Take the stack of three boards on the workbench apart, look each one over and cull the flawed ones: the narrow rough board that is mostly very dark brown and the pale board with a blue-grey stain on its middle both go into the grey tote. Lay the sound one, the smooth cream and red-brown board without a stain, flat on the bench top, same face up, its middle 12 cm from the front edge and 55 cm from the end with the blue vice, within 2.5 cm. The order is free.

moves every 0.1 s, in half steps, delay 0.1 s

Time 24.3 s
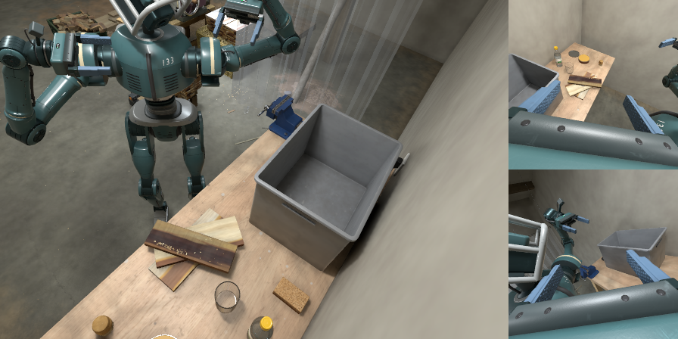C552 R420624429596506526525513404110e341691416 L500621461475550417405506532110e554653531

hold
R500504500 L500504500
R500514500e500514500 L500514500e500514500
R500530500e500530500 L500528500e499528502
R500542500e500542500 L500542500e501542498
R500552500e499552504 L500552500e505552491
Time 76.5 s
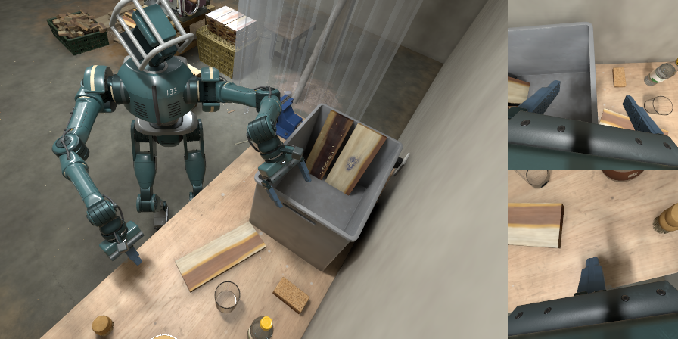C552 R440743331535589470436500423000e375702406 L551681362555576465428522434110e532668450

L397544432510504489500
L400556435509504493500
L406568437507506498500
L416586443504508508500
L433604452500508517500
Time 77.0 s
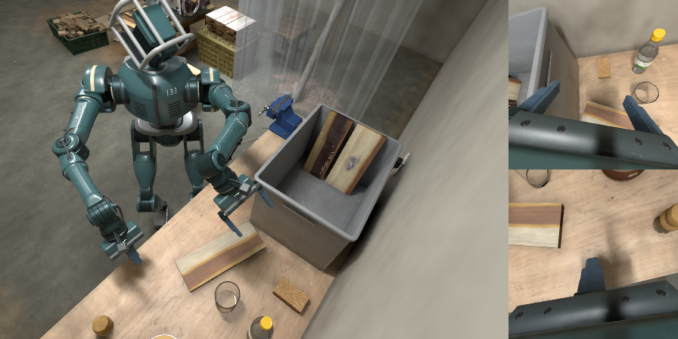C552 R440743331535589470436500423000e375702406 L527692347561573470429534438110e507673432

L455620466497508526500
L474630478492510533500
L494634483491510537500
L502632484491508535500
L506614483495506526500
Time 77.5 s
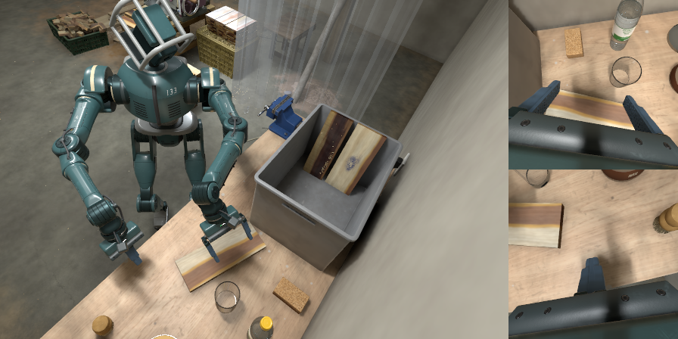C552 R440743331535589470436500423000e375702406 L513725336540584463418514444110e510687429

L510590485496504518500
L512558490
L511532493
L503512497
hold
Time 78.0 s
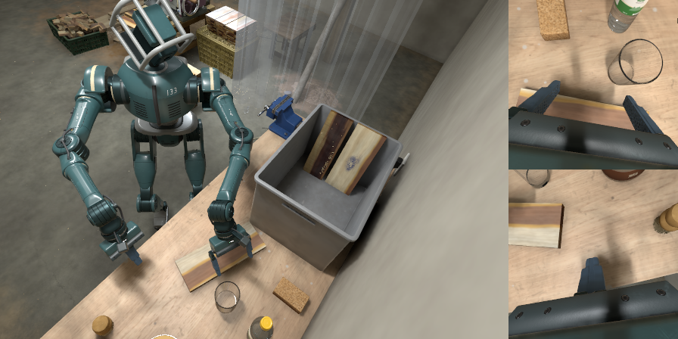C552 R440743331535589471436500423000e375702406 L516746333526588459416500446110e514698430

hold
hold
L501508498
L500518496
L498534495
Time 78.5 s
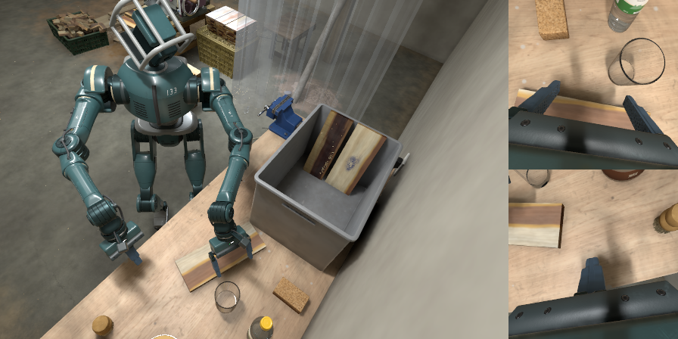C552 R440743331535589471436500423000e375702406 L516747333526587459416500446110e513699430

L496544494500502500500
L496552492
L498552495
L495544502
L491530512
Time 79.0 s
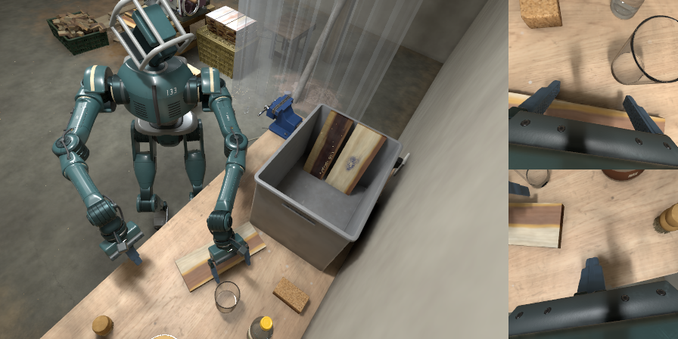C552 R440743331535589471436500423000e375702406 L515759331526587459416500447110e510704428

L485514518500494500500
L479504522500486500500
L464500527499476502500
L452504538501468503500e499488502
L446504542501468503500
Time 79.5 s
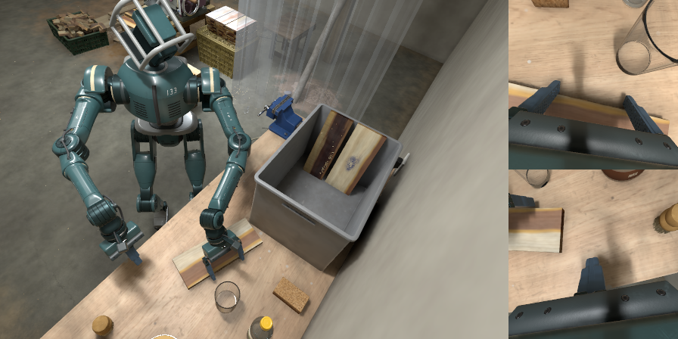C552 R440743331535589471436500423000e375702406 L509762337531587462422500437110e513705430

L444504541501472503500
L444504541501478503500
L442504540501482503500
L444504541501486503500
L447504540500488504500
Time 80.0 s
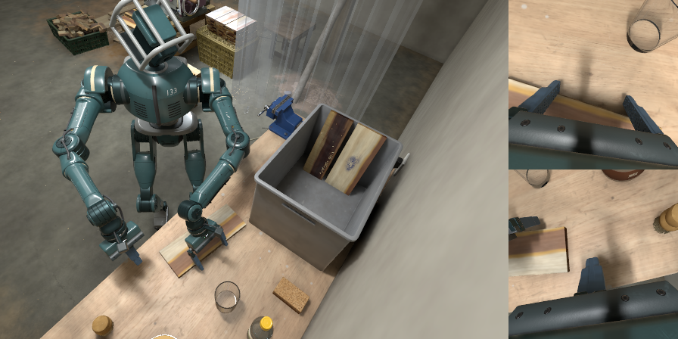C552 R440743331535589471436500423000e375702406 L496762347538587469437501423110e512703429

L457506531
L468504522499494502500
L477504515
L486504510501496503500
L492504504
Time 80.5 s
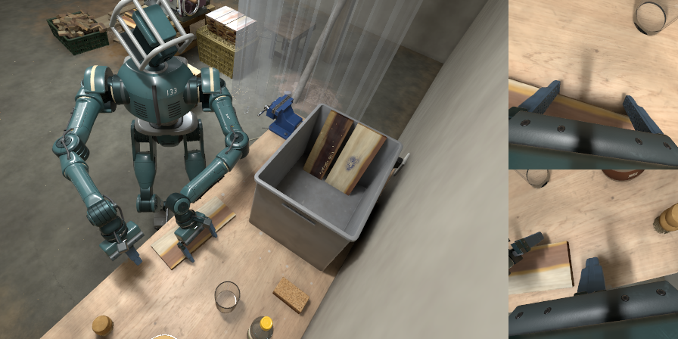C552 R440743331535589471436500423000e375702406 L488762353540587471440501420110e511702429

hold
hold
hold
R490492503500500500510
R476484508500500500531
R447468517 L501496498
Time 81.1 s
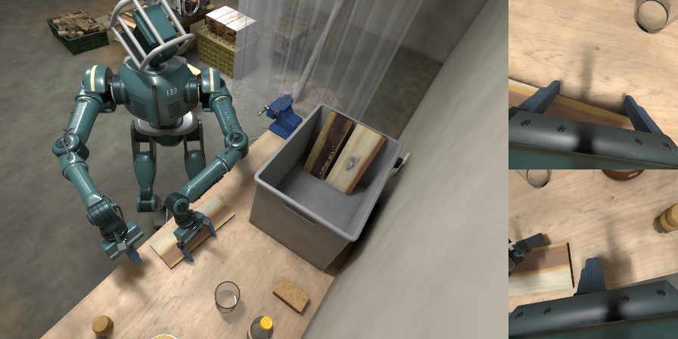C552 R440742331535589471436500423003e374702406 L487762354540587472441501419110e510703428

R424456527500500500540 L503484497499500502500
R406448534500500500534 L502458494499502502500
R401448538500500500540 L498438493501508503500
R396454538500500500540 L481438489507526505500
R396462538502500501540 L462452486513544505497
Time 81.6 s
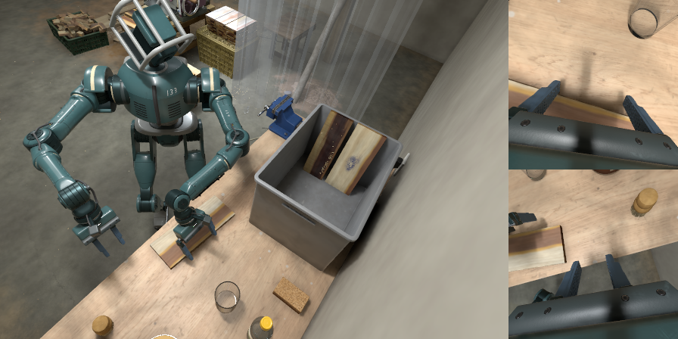C552 R420731338535589470436499424048e351699409 L487755353538588471439500421110e511699429

R409470532502500501540 L451466484512554507500
R428478527500498500540 L449476483511558506494
R453486517500498500535 L449482483508558507500
R473494509 L449486483506558507493
R490498505 L451490482504558506500
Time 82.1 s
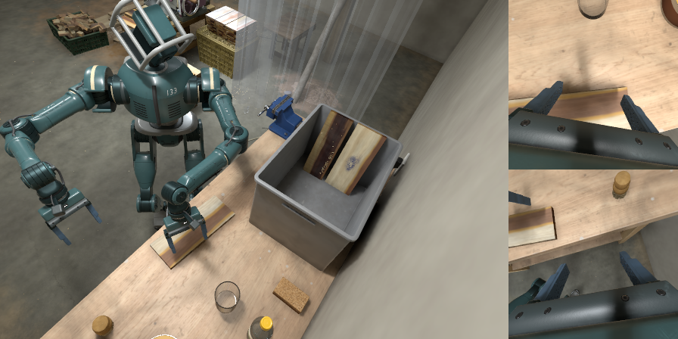C552 R399724345535589470436499423093e332698416 L475746349518593467410502457101e509695428

L451494484502558505494
R500500500 L451494484499558504500
L451496484496558505493
L452500484494558504500
L452502484492558504500
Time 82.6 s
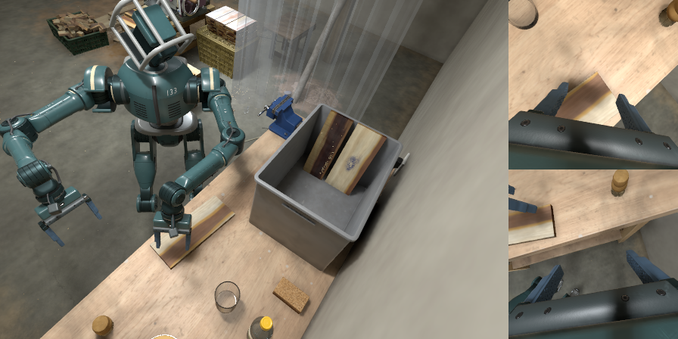C552 R398724346535589470436500423110e331698417 L462743345495593465400498508081e506697427

L452506484490558505500
L454508485488556504500
L456518486486552503500
L460522487486548503497
L476524491489532502497
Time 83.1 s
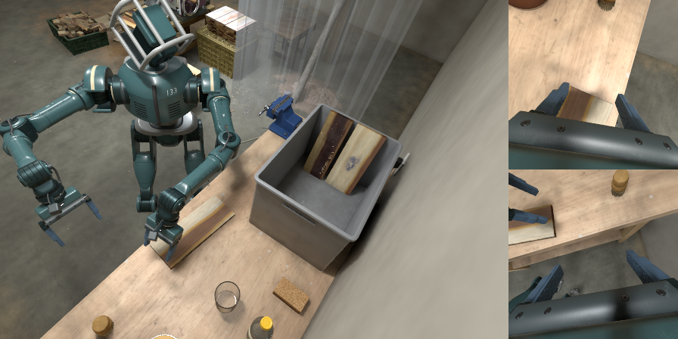C552 R398724346535589470436500423110e331698417 L450745341474589464417498556081e501701426

L487520495493516502500
R500500500 L496512499
hold
L500500500
hold
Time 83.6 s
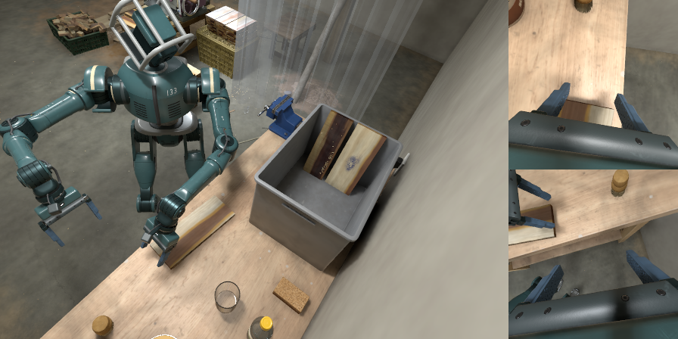C552 R398724346535589470436500423110e331698417 L446750339467587464427500568078e500705426

L500502500
L500508500
L498518499
L496532499
L496544499
L499548502
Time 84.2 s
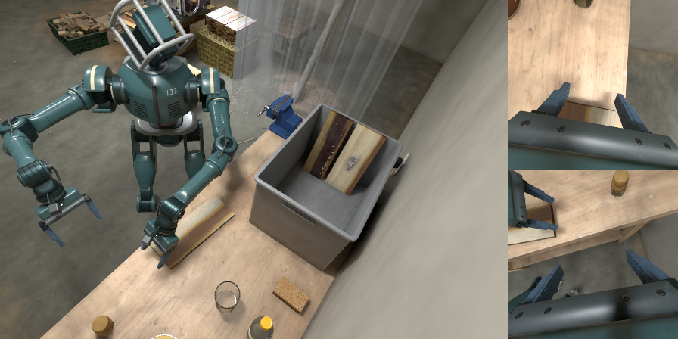C552 R398724346535589470436500423110e331698417 L446754339467587464427500568078e499707426

L505542504
L511528510
L519512518
L526502527
L536500535500496500500
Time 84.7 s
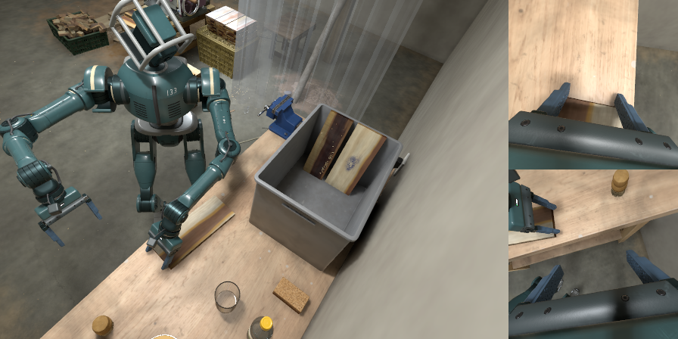C552 R398724346535589470436500423110e331698417 L448762342467587463427500568078e503711427

L550502544502494501500
L559506554503492499500
L562506557503492499500
L559506558503492499500
L561506559504494500500
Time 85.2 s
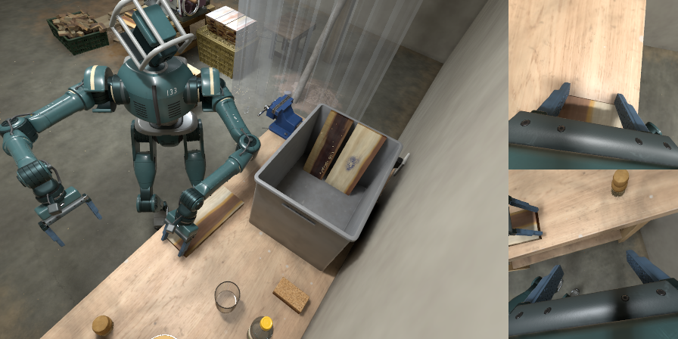C552 R398724346535589470436500423110e331698417 L461761354469587461423501564078e521711434

L562508562504494500500
L561506561502494501500
L558506562
L556504561503496499500
L555504563
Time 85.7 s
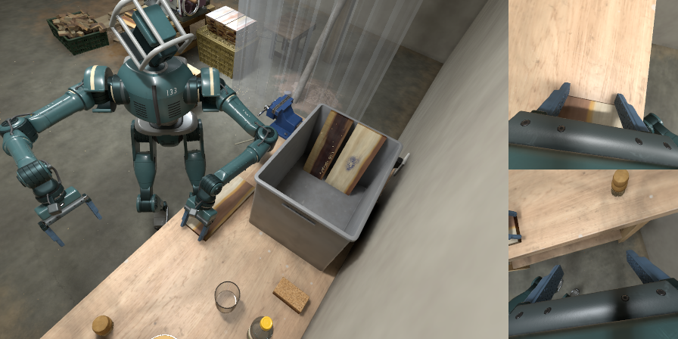C552 R398724346535589470436500423110e331698417 L476762370470587460421501561078e539711448

L555504563e551486564
L555504563502498501500e545488564
L555504563
L554506563
L551506559
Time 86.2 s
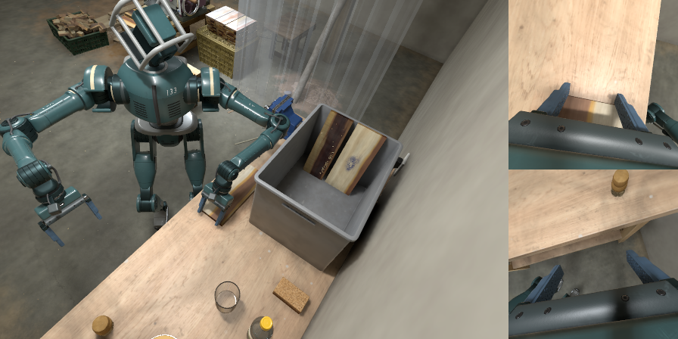C552 R398724346535589470436500423110e331697417 L490761386471587460419500559078e551709465

L546504553
L536504541
L525504531
L516504519
L510504512
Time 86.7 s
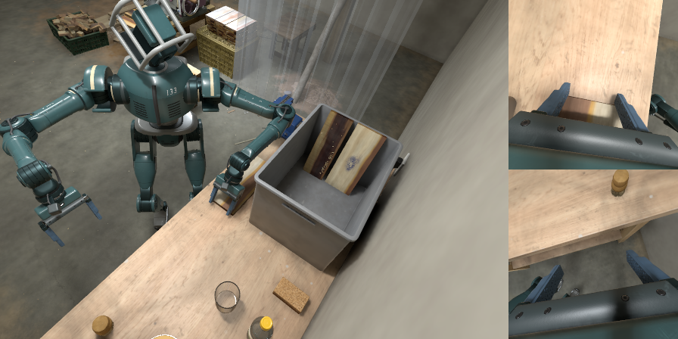C552 R398724346535589470436500423110e331697417 L498762397471587460419500559078e558707479

L506504507
hold
hold
L501498498
L498488495503498499504
L493464489
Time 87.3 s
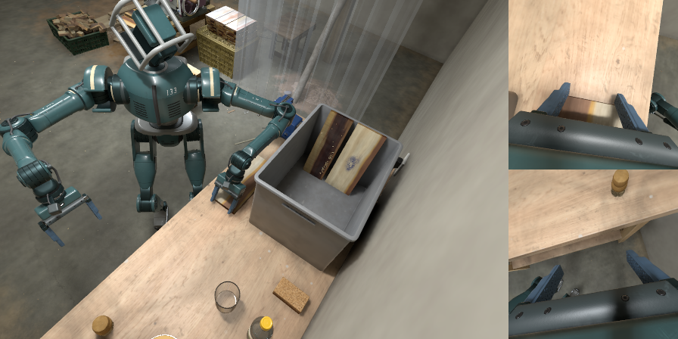C552 R398724346535589470436500423110e331697417 L499761398471587460419500559078e558707481

L488438487500500500513
L481408495
L474386507500500500515
Re499500502 L468376518e495458483
L466384522500500500508
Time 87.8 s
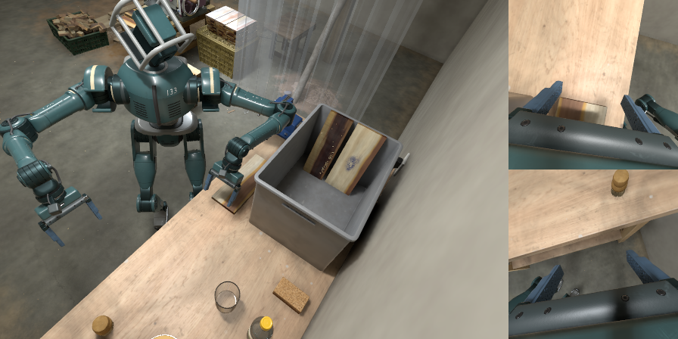C552 R398724346535589470436500423110e331697417 L495740397471587460419500558106e557703477

L472414517
L482448513
L492476505
hold
L500500500
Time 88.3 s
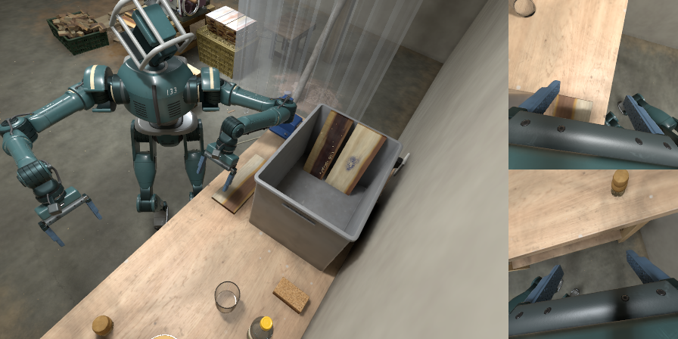C552 R398724346535589470436500423110e331697417 L490723401472587460419500558110e556696474

hold
hold
hold
hold
L501502498
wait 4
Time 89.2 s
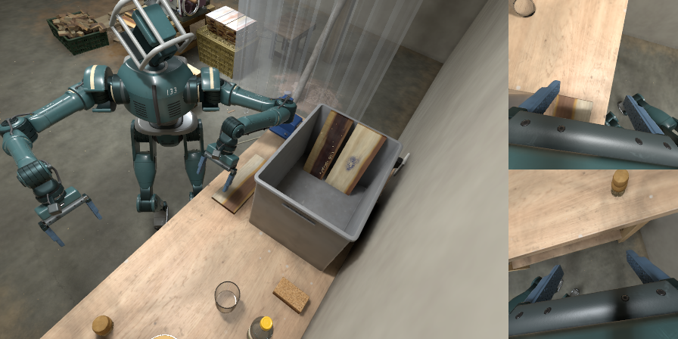C552 R398724346535589470436500423110e331697417 L490724400472587460419500559110e556696474

hold
hold
hold
hold
hold
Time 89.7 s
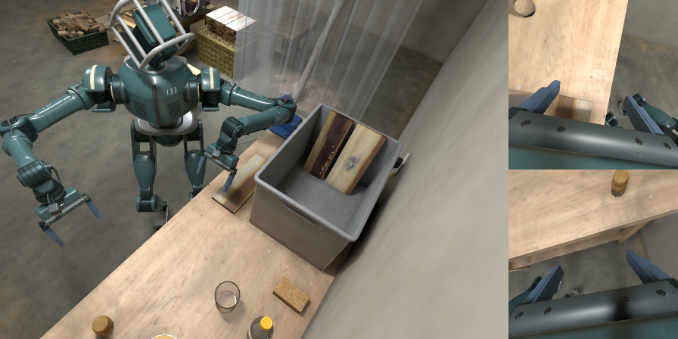C552 R398724346535589470436500423110e331697417 L490724400472587460419500559110e556696474

done
